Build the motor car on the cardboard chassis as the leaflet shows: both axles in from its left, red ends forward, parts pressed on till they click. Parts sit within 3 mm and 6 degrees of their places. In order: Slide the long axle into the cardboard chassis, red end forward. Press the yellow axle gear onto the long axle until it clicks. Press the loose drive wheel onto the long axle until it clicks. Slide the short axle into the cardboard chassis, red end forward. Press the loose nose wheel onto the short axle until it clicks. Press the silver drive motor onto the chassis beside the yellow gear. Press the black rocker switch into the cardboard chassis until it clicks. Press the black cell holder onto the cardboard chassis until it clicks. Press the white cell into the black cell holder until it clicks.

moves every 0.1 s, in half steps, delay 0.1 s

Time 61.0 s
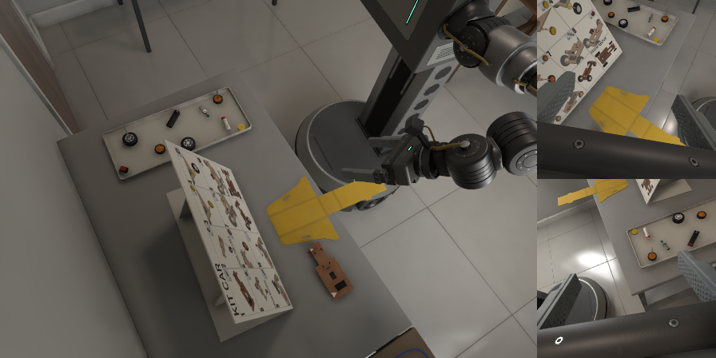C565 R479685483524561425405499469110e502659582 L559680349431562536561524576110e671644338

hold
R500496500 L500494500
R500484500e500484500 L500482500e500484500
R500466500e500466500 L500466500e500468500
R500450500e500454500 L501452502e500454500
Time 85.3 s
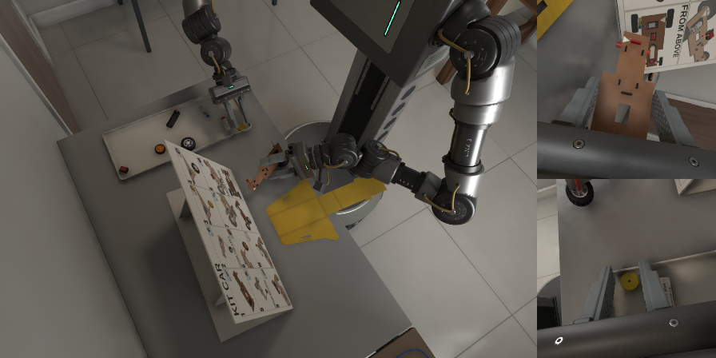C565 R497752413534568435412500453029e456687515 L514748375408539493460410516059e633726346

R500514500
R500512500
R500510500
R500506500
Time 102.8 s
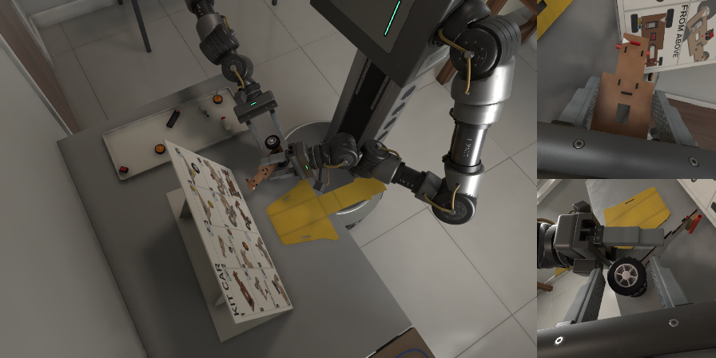C565 R519735388545549426411534469052e459696496 L514748375408539493460410516059e633726346

R496494502e494488496
R493488505
R484478513501500502500
R475472524
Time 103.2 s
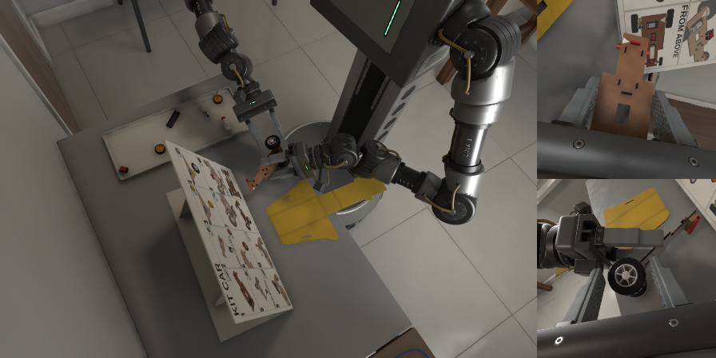C565 R518734388545550426411534469052e458694496 L514748374408539493460410516059e633726346

R459480541502502506500
R448496557503502507504 L500498500
R436512569505504511500 L500494500
R428522572504504516505 L501488502
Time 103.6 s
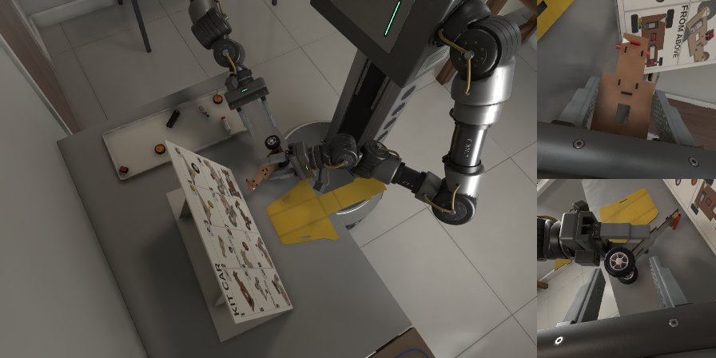C565 R510730396542552426410531471052e455688505 L514748374408539493460410516059e633726346

R424526572505506517500 L503478503501502502500
R422526572506506519500 L506468508503504503500
R425528573507506521500 L514462522507510506500
R426530575507508521500e509466572 L525464537512518508500
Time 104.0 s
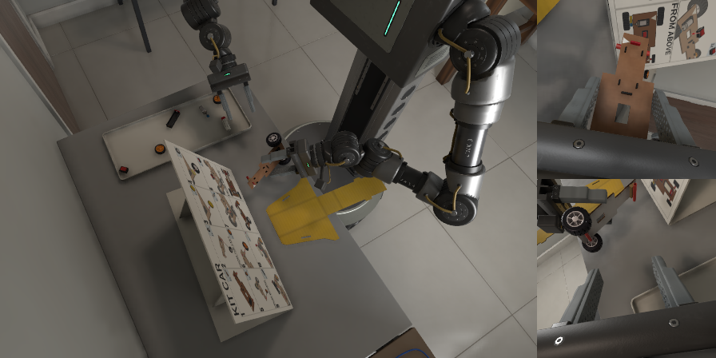C565 R497734410534558426406523475057e455682522 L514744375408539493461409516059e634725344

R433530578507508521500 L534466549515524511500
R443530581507508521500 L537470556518528512500
R458530581508508518500 L538472558518528512500
R470526573507508517500 L536474554517526510500
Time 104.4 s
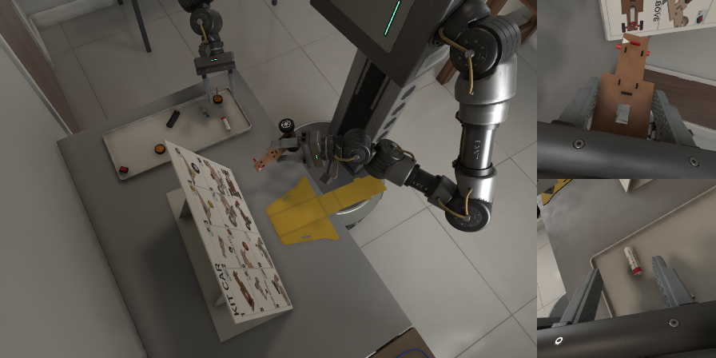C565 R481741428519567428402508481057e459676537 L521736384406532512469406511059e639719338

R481518552505506511500 L529478542514522507500
R491512530503504507500 L520486526509516505500
R497506512 L509492511506508504500
L503498503503502501500
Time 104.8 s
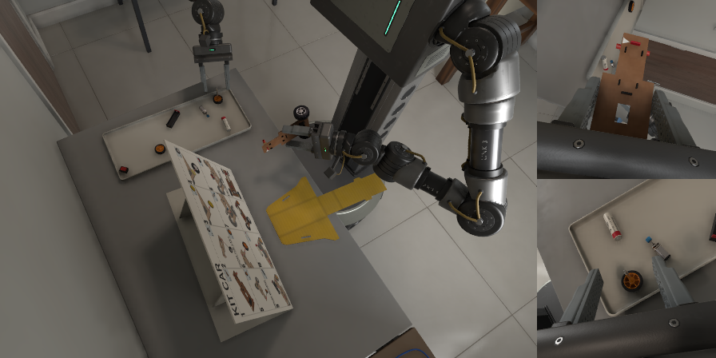C565 R477745439510571430401500486057e462673546 L527732393408525529476403506059e642715334

hold
hold
hold
R500508496500500500495
R501518493500500500486
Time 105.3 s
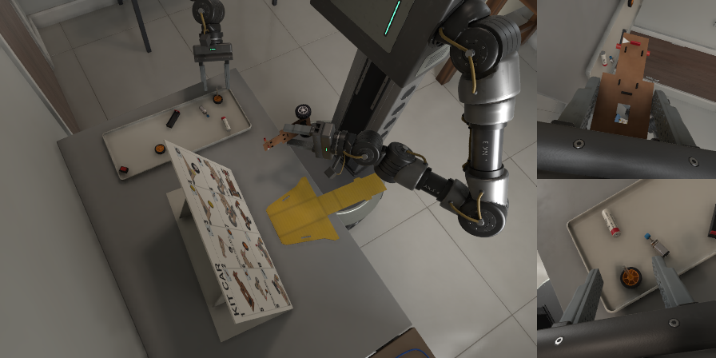C565 R477746440510571430401500486057e463673546 L527732393408524530476403506059e643714334

R503532492499500498500
R503540492
R502538495
R501530497498500501500
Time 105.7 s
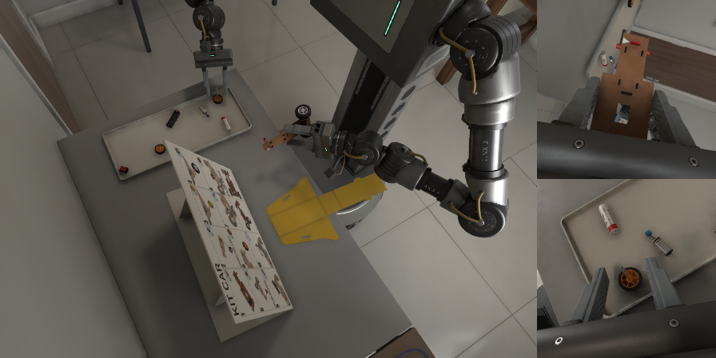C565 R477751438510571430401500486043e463677544 L527732393408524530476403506059e642714334

R500520500
R500512500
R500504500
hold
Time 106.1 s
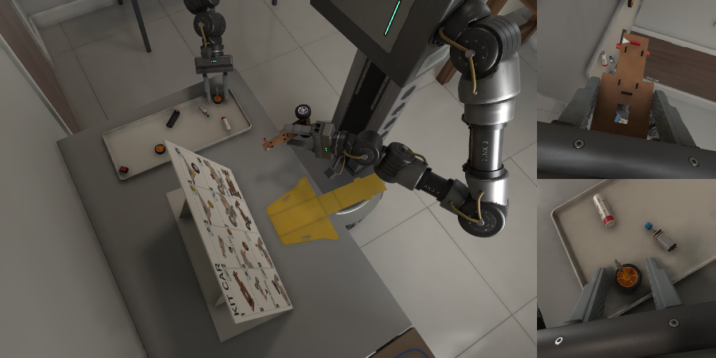C565 R477756438510570430401500486043e463680543 L527732393408524530476403506059e642714334

hold
R500500500500502500483
hold
R500500500500500500500
hold
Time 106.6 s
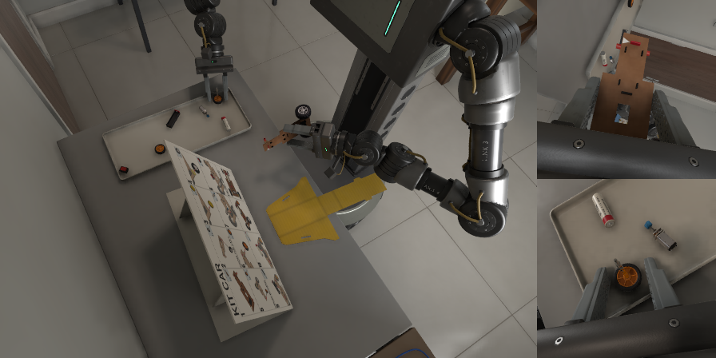C565 R477756438510570430401500487033e463680543 L527732393408524530476403506059e642714334

hold
hold
R502490499
R504480498
R512468486499494498500
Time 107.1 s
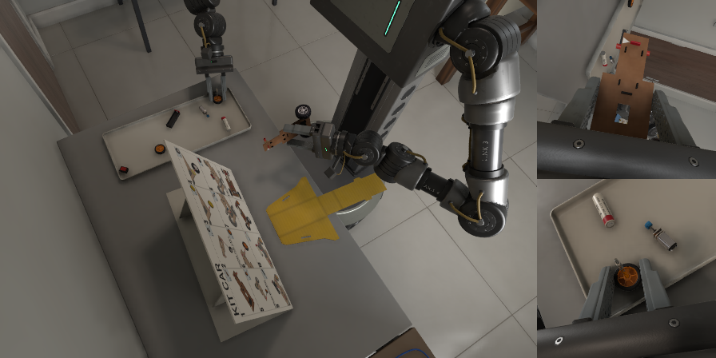C565 R478756438510570430401500486030e463680543 L527732393408524530476403506059e642714334

R525460472498488496500
R543460447495482493500e477500456 L500500500
R559468429493476490500
R569480416493470488500
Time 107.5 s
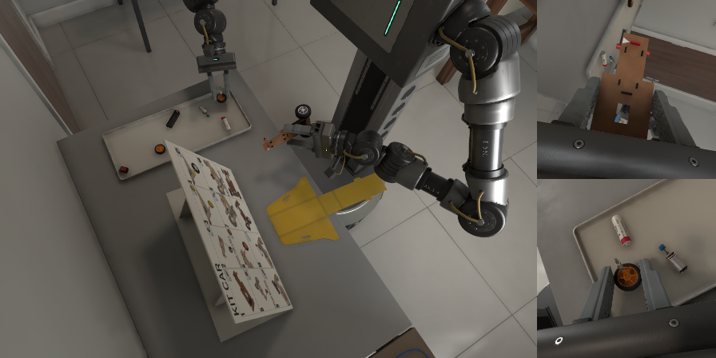C565 R482748432516569429402502479030e461678539 L527732394408524530476403506059e642715334

R572488413493468488500
R573498412493468488500
R572504415493468488500
R574514414495468487500
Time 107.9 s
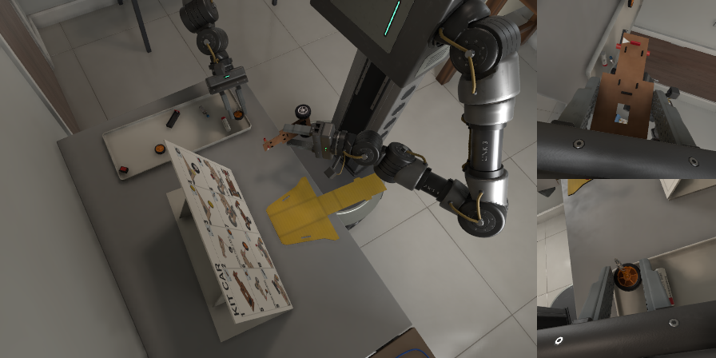C565 R496746414537563432410508458030e456685520 L527732393408524530476403506059e642715334

R571522417495470489500e505530385
R564526425496476491500
R556528433497480493500
R548526445
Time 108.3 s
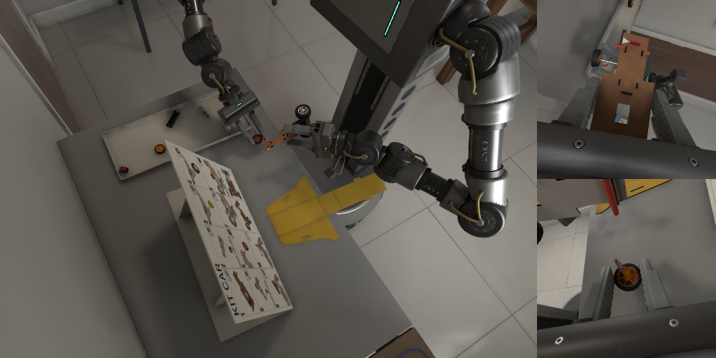C565 R511750397556556439421513440030e457692497 L527732393408524530476403506059e642715334

R540522457499496498500
R527516471
R516508480
R507504491
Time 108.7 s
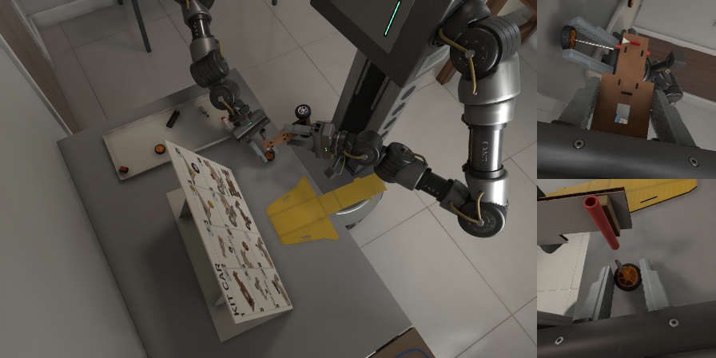C565 R519754387561555442425515435030e461697485 L527732393408524530476403506059e642715334

hold
hold
hold
hold
L500504500e497496497
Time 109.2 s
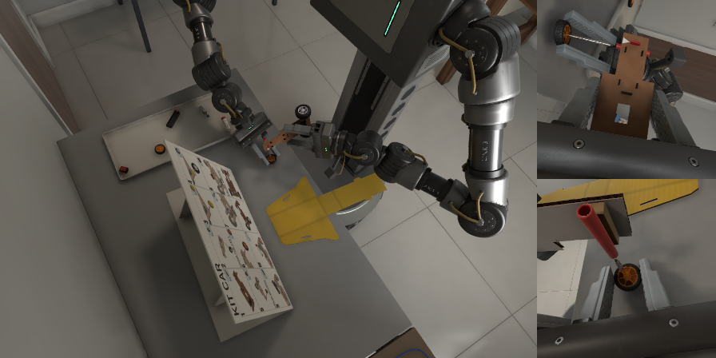C565 R520755386560555442425515436030e462697484 L527732393408524530476403506059e642715334

L501508502
L503510501
L503510501
L504510500
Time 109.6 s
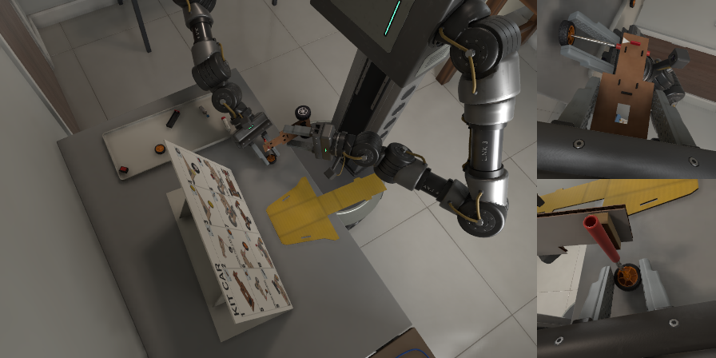C565 R520755386560555442425515436030e462697484 L528733394408524530476403506059e642714334

L504510500
L502512499
L502510499
L503510501
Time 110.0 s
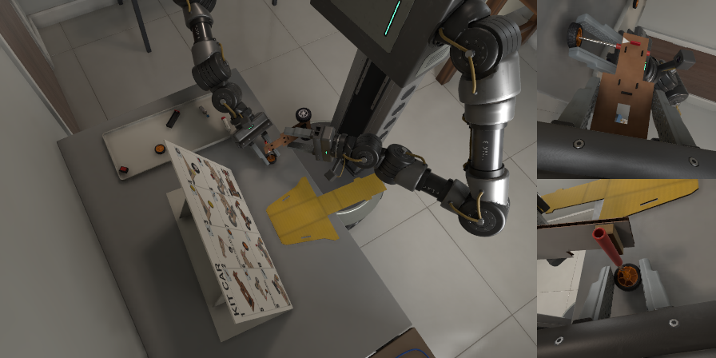C565 R520755386560555442425515436030e462697484 L528735393408524530476403506059e643715335

L504512500
L504514498
R500500500500500500500 L500500500500500500500
L498490501500500500500
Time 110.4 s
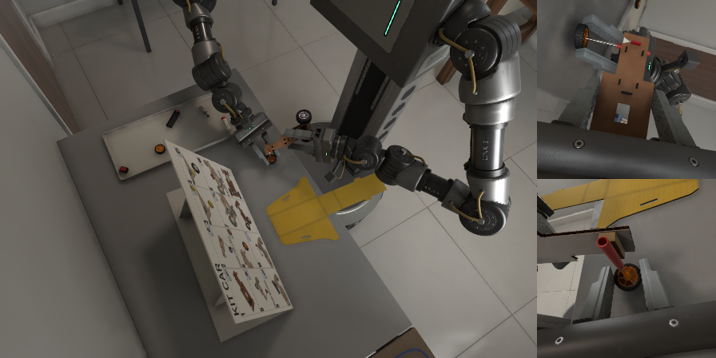C565 R520755386560555442425515436030e462697484 L529738393408524530477403506059e644715335

L498492501
hold
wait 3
L500502500
hold
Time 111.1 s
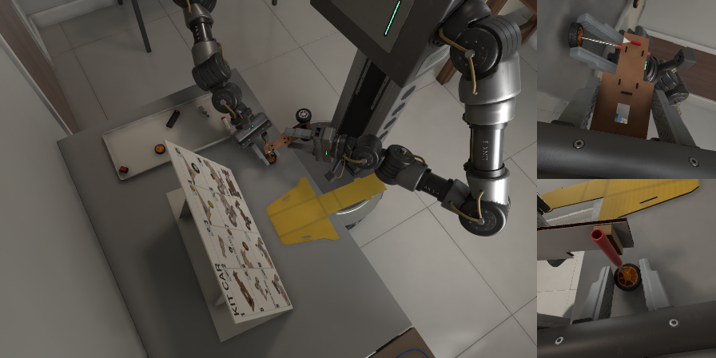C565 R520755386560555442425515436030e462697484 L528736393408524530477403506059e644715335

L502504499
L502504499501500497500
hold
L500502500
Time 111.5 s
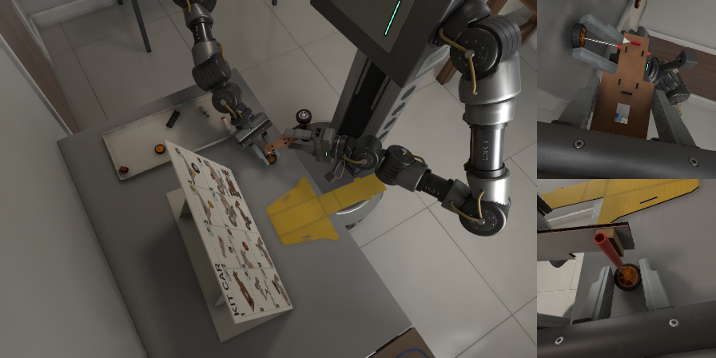C565 R520755386560555442425515436030e462697484 L528737393408524530476403505059e644715335

hold
L500504500
L500504500
L502504499
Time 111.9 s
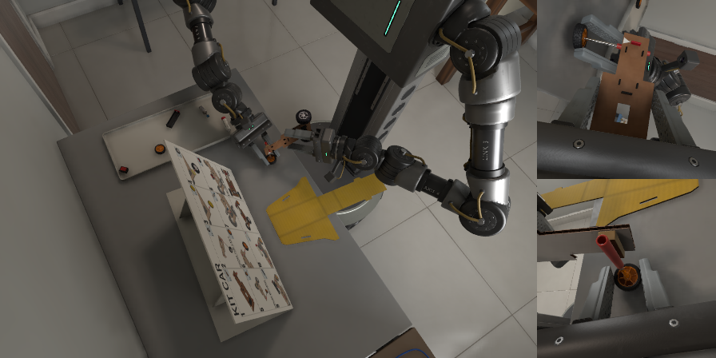C565 R520756386560555442425515436030e462697484 L528737393408524530476403505059e644715335

L503504501
L503504501
L500504500
L500502500
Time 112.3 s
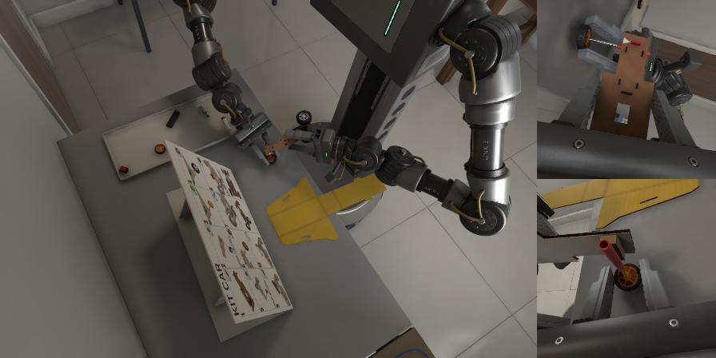C565 R520755386560555442425515436030e462697484 L529738393408525530476403505059e644715335

L500502500
L502504499
L502504499
L502504499
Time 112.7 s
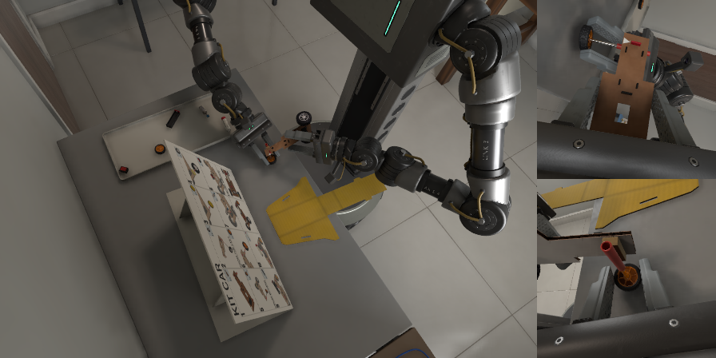C565 R520755386560555442425515436030e462697484 L529739393408524530476403505059e644715335

L500504500
L500504500
L500504500
L502504499
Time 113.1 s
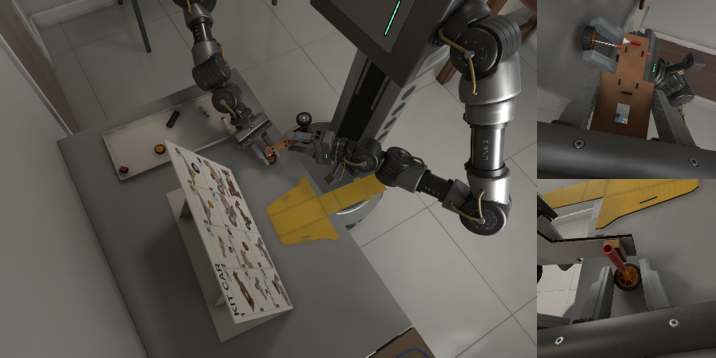C565 R520755386560555442425515436030e462697484 L529740393408524530476403505059e644715336

L503504501
L503504501
L500504500
L500504500
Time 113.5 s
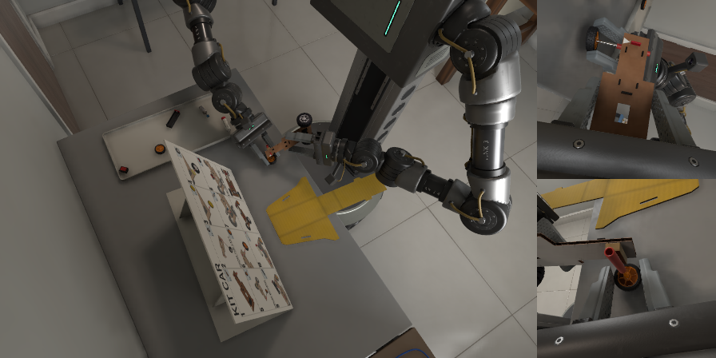C565 R520755386560555442425515436030e462697484 L529741393408525530476403505059e645715336

hold
L502504499
L502504499
L502504499
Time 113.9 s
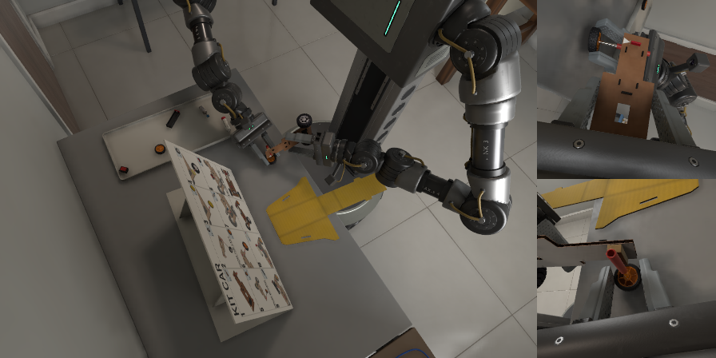C565 R520755386560555442425515436030e462697484 L530742393408524530476403505059e645715336

L500504500
L500504500
L503504501
L503504501
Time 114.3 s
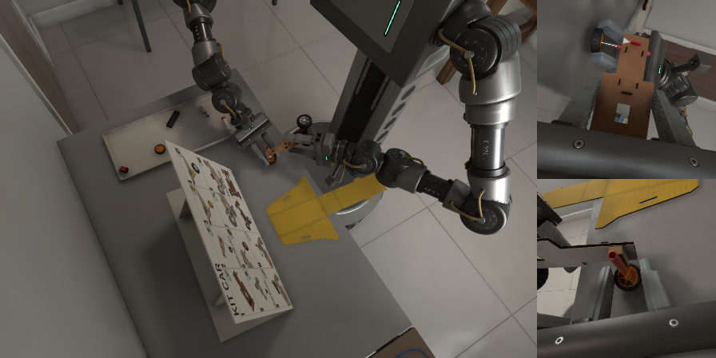C565 R520756386560555442425515436030e462697484 L530742393408524530476403505059e645715336

L502504499
L500504500
L500504500
L500504500
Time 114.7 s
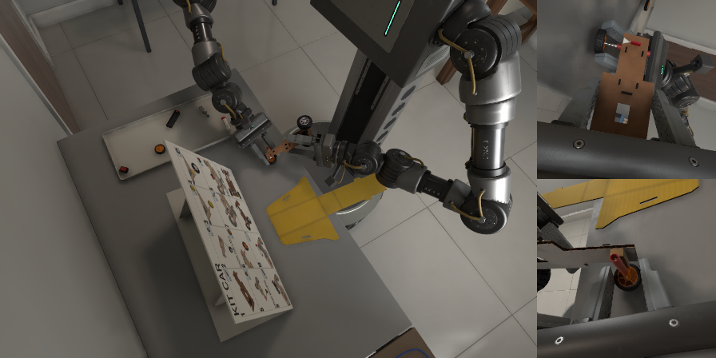C565 R520755386560555442425515436030e462697484 L530743393408525530476403505059e645715336

L502504499
L503504501
L503504501
L500504500
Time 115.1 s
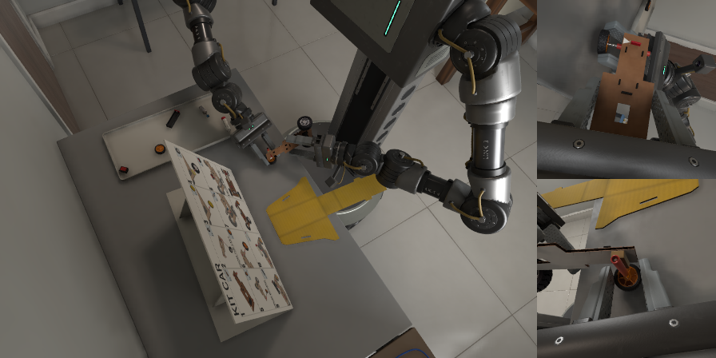C565 R520755386560555442425515436030e462697484 L530744393408524530476403505059e646716337

L500504500
L500504500
L502504499
L502504499
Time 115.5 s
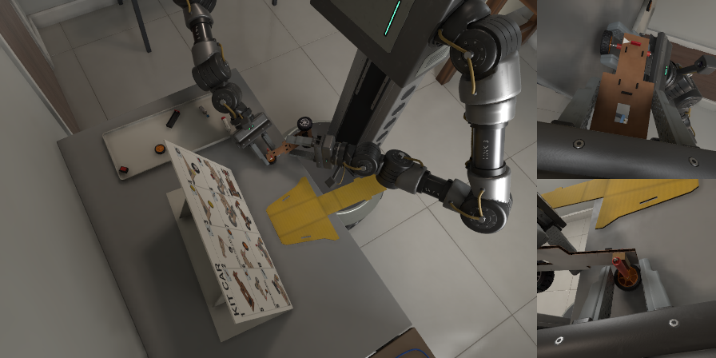C565 R520755386560555442425515436030e462697484 L530745393408525530476403505059e646716337

hold
L500504500
L500504500
L502504499
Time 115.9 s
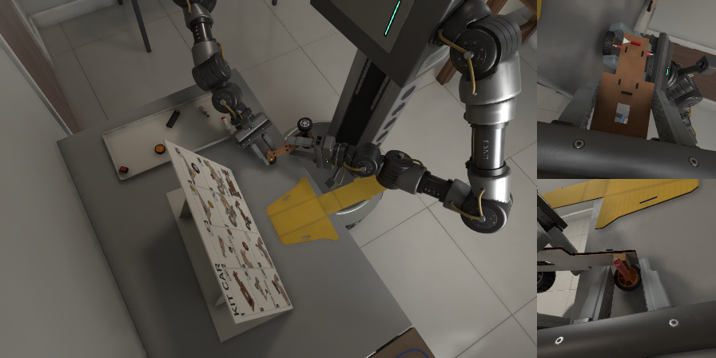C565 R520756386560555442425515436030e462697484 L531746393408524530476403505059e646716337

L502504499
hold
hold
L500502500
hold
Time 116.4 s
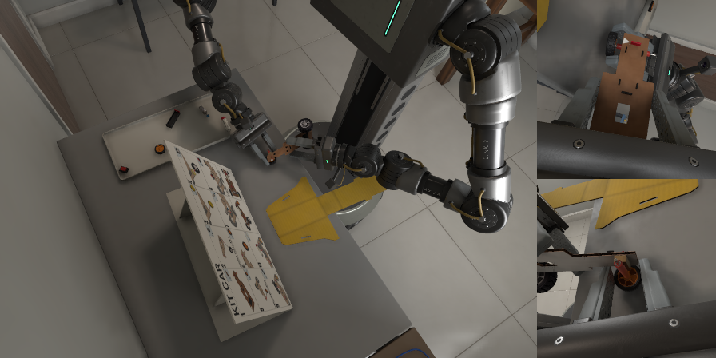C565 R520755386560555442425515436030e462697484 L531747393408524530476403505059e646716337

L500504500
hold
hold
hold
